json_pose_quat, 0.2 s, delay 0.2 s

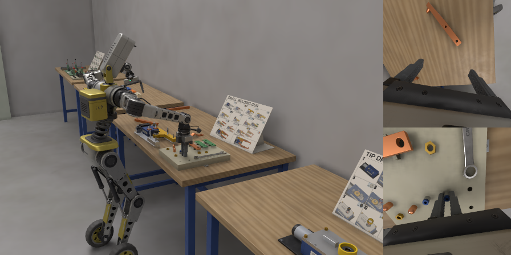R 218 -541 900, 0 0 -100, -17 -99 0, 14. L 434 383 1060, 19 -17 -97, -76 60 -26, 110. Base. Camera -924 -2087 1664, 58 76 -30, 79 -61 0
{"right": {"position": [0.218, -0.541, 0.900], "rotation": [0.002, 0.996, -0.084, 0.002], "gripper": 0.014}, "left": {"position": [0.434, 0.383, 1.060], "rotation": [0.048, -0.431, 0.893, -0.120], "gripper": 0.110}, "base": [0.000, 0.000, 0.000]}

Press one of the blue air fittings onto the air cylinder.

{"right": {"position": [0.228, -0.517, 0.940], "rotation": [0.002, 0.996, -0.084, 0.003], "gripper": 0.000}}
